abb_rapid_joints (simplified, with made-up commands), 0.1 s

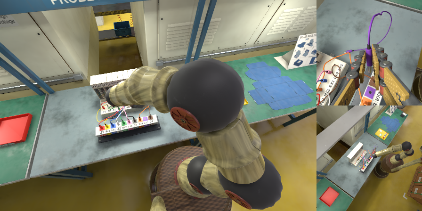R joints -38 -8 42 103 -47 63 -48, 460 107 276, 28 -60 -75, -91 -43 0, 12. Torso joints 248. Base. Camera 41 178 924, 50 -12 -86, -23 -97 0
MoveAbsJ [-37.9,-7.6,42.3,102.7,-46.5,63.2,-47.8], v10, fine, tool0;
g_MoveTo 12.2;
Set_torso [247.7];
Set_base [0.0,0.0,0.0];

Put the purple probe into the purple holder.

MoveAbsJ [-51.4,-8.9,46.1,106.7,-56.1,67.5,-39.3], v600, fine, tool0;
g_MoveTo 7.4;
Set_base [0.1,0.0,0.0];
